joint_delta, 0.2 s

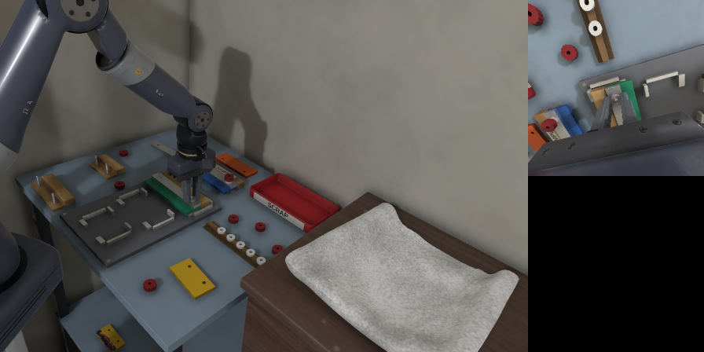R joints 39 43 89 0 48 85, 418 -286 52, 0 0 -100, -84 55 0, 19. Torso joints 531. Camera -380 -543 652, 84 9 -53, 17 -98 10

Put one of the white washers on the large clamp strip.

R500504499500497500481
